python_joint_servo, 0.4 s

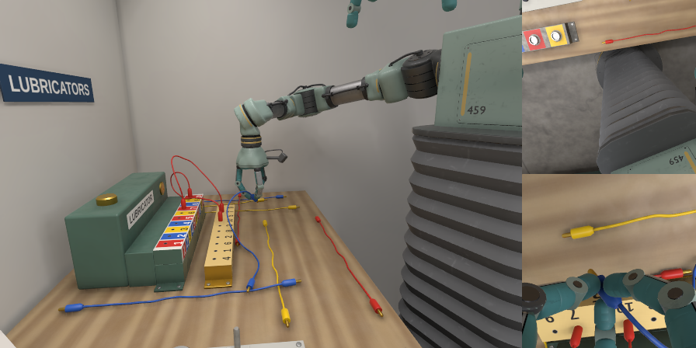R joints 62 70 -70 100 112 -105 33, 437 -453 113, -2 -2 -100, 88 48 -3, 11, tips 0 -17 146, 11 -2 142, -13 3 145. L joints 130 9 -85 85 -97 129 -53, 382 -23 518, 0 0 -100, 0 -100 0, 142, tips 0 82 147, 71 -41 147, -71 -41 147. Torso joints 477. Base. Camera 761 344 384, -39 -89 -23, -91 41 -3
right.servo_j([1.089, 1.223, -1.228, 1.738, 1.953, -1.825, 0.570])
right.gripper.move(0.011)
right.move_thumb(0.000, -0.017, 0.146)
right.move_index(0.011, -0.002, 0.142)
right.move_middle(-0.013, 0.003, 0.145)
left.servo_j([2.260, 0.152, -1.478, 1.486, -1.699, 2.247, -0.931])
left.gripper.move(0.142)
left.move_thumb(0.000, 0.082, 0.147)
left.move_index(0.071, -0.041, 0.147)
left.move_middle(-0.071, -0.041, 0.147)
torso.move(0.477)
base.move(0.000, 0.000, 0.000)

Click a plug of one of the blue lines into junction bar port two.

right.servo_j([1.047, 1.196, -1.212, 1.932, 1.691, -1.599, 1.107])
right.gripper.move(0.000)
right.move_thumb(0.000, -0.015, 0.145)
right.move_index(-0.006, -0.002, 0.134)
right.move_middle(0.005, -0.002, 0.134)
